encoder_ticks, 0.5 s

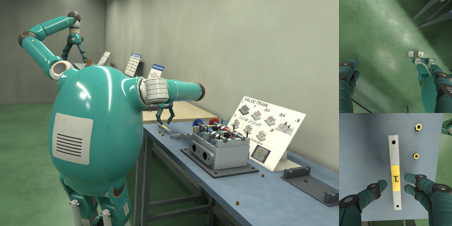R joints 85 38 -69 79 84 -89 -78, 524 -98 916, 0 -1 -100, -70 71 0, 30, tips 0 -24 145, 12 23 146, -12 23 147. L joints 147 100 -106 95 -62 115 -65, 337 430 1256, 0 0 -100, 0 -100 0, 126, tips 0 75 145, 12 -74 147, -12 -74 147. Torso joints 483. Base. Camera -1069 -713 1400, 91 34 -24, 36 -93 7
3012,2486,1260,2943,3004,1036,1161,30,0,-24,145,12,23,146,-12,23,147,3716,3181,837,3124,1340,3359,1309,126,0,75,145,12,-74,147,-12,-74,147,483,0,0,2048

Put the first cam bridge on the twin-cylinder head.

2984,2466,1247,2922,2979,1066,1148,30,0,-25,146,12,22,146,-12,23,147,3716,3181,837,3124,1340,3359,1309,126,0,75,145,12,-74,147,-12,-74,147,483,0,0,2048
